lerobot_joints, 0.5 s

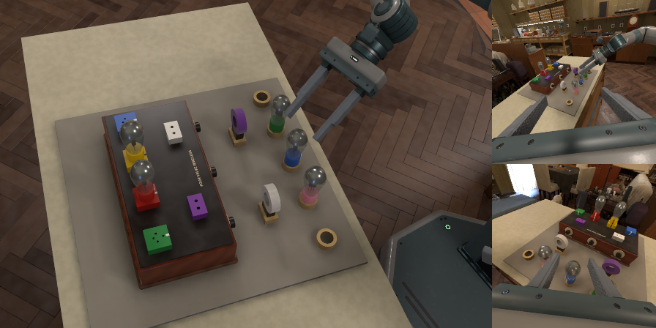R joints 38 83 -38 142 -136 58 56, 557 -356 149, 80 17 -57, 21 -98 0, 66. L joints 58 32 -24 137 -96 79 16, 485 29 303, 29 -86 -42, -95 -32 0, 128. Torso joints 660. Camera 1045 123 949, -34 -46 -82, -86 51 8
{"right_j1.pos": 38.1, "right_j2.pos": 82.8, "right_j3.pos": -37.9, "right_j4.pos": 142.4, "right_j5.pos": -136.1, "right_j6.pos": 57.5, "right_j7.pos": 55.6, "right_grip.pos": 52, "left_j1.pos": 58.0, "left_j2.pos": 32.3, "left_j3.pos": -23.5, "left_j4.pos": 137.0, "left_j5.pos": -96.1, "left_j6.pos": 79.3, "left_j7.pos": 15.6, "left_grip.pos": 100, "t1.pos": 659.7}

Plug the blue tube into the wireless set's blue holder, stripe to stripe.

{"right_j1.pos": 31.9, "right_j2.pos": 80.4, "right_j3.pos": -40.6, "right_j4.pos": 139.3, "right_j5.pos": -145.1, "right_j6.pos": 53.2, "right_j7.pos": 56.9, "right_grip.pos": 52, "left_j1.pos": 58.0, "left_j2.pos": 32.3, "left_j3.pos": -23.5, "left_j4.pos": 137.0, "left_j5.pos": -96.1, "left_j6.pos": 79.3, "left_j7.pos": 15.6, "left_grip.pos": 100, "t1.pos": 659.7}
